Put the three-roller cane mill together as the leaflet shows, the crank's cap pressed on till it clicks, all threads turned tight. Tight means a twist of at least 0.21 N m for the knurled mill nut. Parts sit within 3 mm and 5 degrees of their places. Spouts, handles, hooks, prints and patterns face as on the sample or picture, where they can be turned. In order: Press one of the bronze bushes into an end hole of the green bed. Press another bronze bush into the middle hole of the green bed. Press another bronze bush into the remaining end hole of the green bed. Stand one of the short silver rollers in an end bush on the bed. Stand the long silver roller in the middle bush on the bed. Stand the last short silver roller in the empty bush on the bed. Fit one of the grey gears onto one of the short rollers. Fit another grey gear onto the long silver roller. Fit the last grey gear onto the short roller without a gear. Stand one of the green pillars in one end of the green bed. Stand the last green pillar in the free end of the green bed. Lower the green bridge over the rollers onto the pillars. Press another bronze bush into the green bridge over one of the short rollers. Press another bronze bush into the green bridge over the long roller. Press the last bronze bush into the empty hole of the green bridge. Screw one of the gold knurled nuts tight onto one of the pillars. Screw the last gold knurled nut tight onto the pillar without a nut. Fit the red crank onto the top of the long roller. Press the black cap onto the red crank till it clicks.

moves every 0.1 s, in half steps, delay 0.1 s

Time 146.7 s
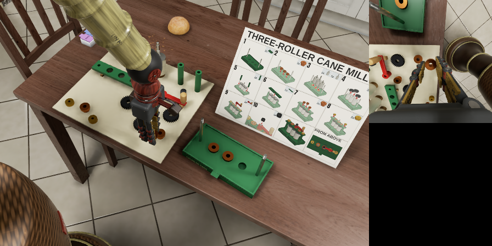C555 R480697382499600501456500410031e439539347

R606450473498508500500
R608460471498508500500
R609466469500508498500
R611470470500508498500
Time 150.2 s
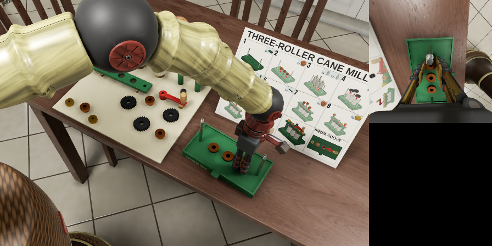C555 R546712365499600500443499418031e476569337

R499500498500500500510
R499498498500500500509
hold
hold
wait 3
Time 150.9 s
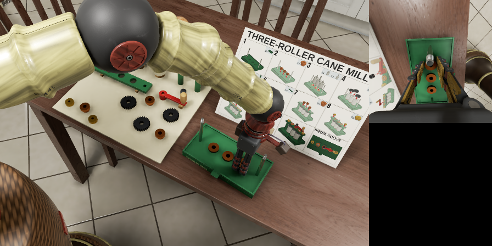C555 R546713365499600500443499418040e476569337

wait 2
R498492500
R498488500
R499480498500500498500
R497476497500500498477
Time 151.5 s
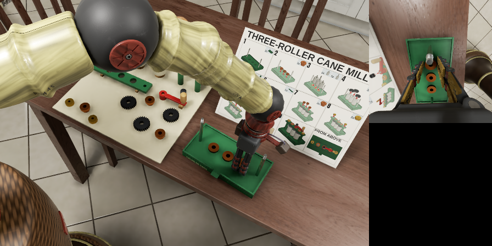C555 R546712365499600500443499418040e476569336

R499478498
hold
R499496498
hold
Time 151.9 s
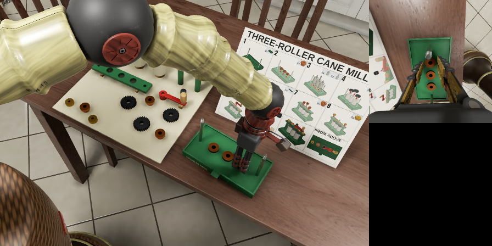C555 R546708365500600500443500418040e475566336

R498498500
R496502499
R498510500
R499514498
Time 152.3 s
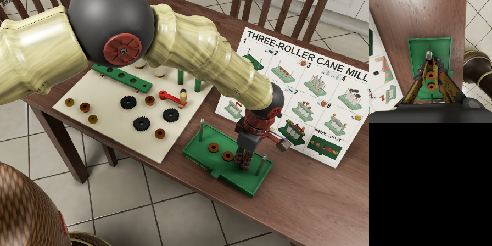C555 R546709365500600500443500418017e475566336

R499518498
R499524498
R499530498
R499532498
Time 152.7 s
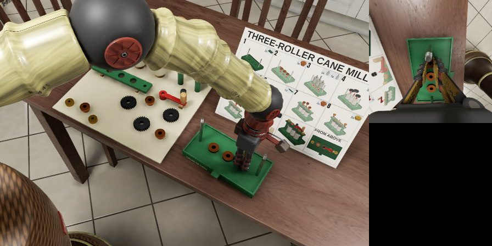C555 R546711365500600500443500418017e476568336

R499528498
R499528498
hold
hold
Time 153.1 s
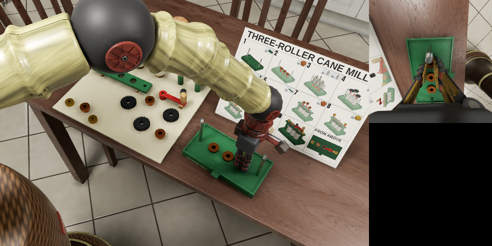C555 R546712365500600500443500418017e477570337

R499522498
R497514497
R497506495
R497500495
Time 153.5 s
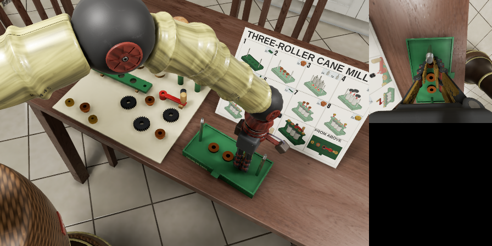C555 R546712365499600500443499418017e477570337

R497492495
R497482497
R496456501
R490428508
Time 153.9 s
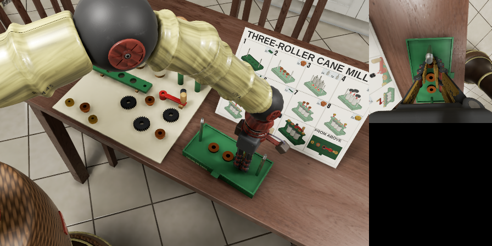C555 R546712365499600500443499418017e476568336

R478406521500498500500
R464402536
R453408556500498500500
R444420569
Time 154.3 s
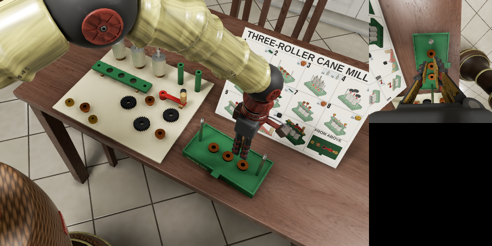C555 R542695369500600500443500418017e469557337

R438434577500498502500
R433444580500498502500
R430454584500496502500
R429458588502496500540
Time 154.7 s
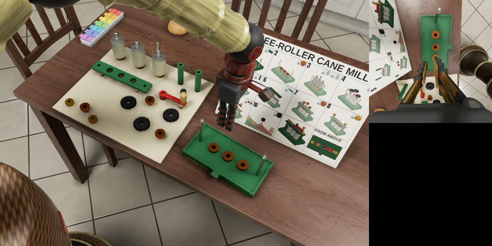C555 R532683382500600500444500417017e458547342

R427466587501498502540
R425470587501498502540
R427476587501498502540
R427478589502496500540
